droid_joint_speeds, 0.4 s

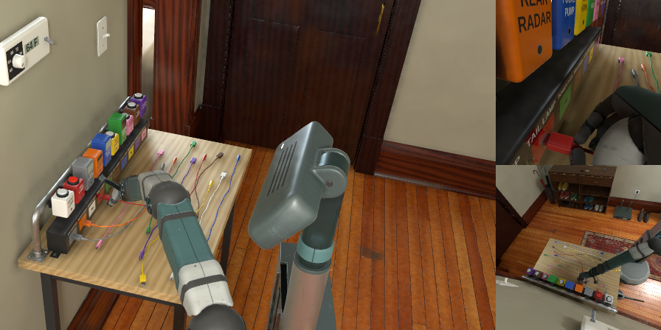R joints 65 70 56 5 51, 440 -721 24, 56 -12 -82, -24 -97 -2, 0, tips 15 37 106, 18 59 108, 6 43 75. Torso joints 622. Base. Camera 94 799 1216, -4 -83 -55, -99 -3 11

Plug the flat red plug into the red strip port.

[0.00, -0.02, 0.03, -0.01, 0.00, 0.99, 0.006, -0.003, -0.001, 0.000, 0.000, 0.000, 0.000, 0.000, 0.000, 0.000, 0.001, 0.000, 0.004]
